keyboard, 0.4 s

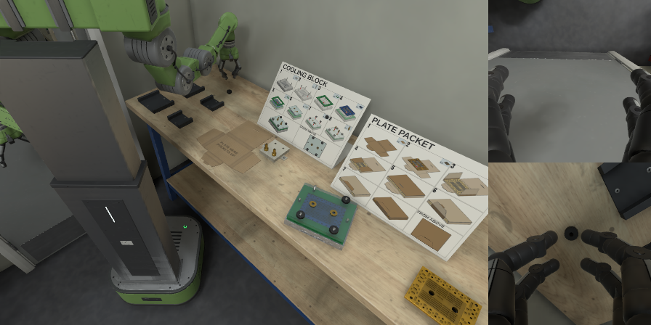R -72 714 1338, 0 100 -1, -98 0 -20, 24, tips 18 -20 146, 18 20 146, -18 20 147, -18 -20 146. L -956 841 880, 0 100 0, -72 0 -70, 126, tips 18 74 147, 18 -74 147, -18 -74 147, -18 74 147. Base. Camera 832, 0 71 70, 100 0 0

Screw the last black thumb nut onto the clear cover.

R> a6 f21 w13 q2
